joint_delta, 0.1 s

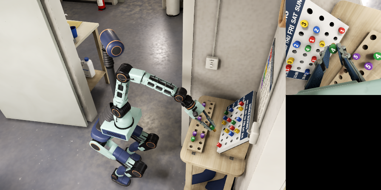R joints 14 10 15 102 -7 27 50, 651 -7 925, 67 -1 -74, -52 -71 -47, 24. Torso joints 102. Base. Camera 748 -1003 2115, -34 65 -68, 92 38 -10

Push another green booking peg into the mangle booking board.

R494515482542475355517476 B500500500
